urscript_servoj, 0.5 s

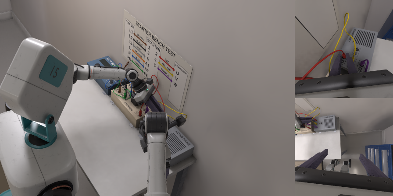R joints 134 55 -88 106 -58 103 -112, 385 -216 404, 22 17 -96, -13 -97 -20, 128. L joints 82 36 -89 57 118 -49 -47, 700 176 111, 41 -57 -72, -81 -58 0, 19. Torso joints 394. Base. Camera -58 -731 1309, 43 59 -68, 85 -51 10
servoj([2.3367, 0.9522, -1.5292, 1.8546, -1.0206, 1.7900, -1.9521]) # right
rq_move(0) # right
servoj([1.4347, 0.6345, -1.5563, 0.9948, 2.0539, -0.8505, -0.8189]) # left
rq_move(217) # left
set_torso([0.394])
set_base([0.000, 0.000, 0.0000])

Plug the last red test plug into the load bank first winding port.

servoj([2.3370, 0.9511, -1.5292, 1.8523, -1.0205, 1.7910, -1.9529]) # right
servoj([1.7767, 0.8125, -1.8199, 1.5202, 1.7073, -0.8802, 0.0262]) # left
set_base([0.000, 0.000, 0.0002])
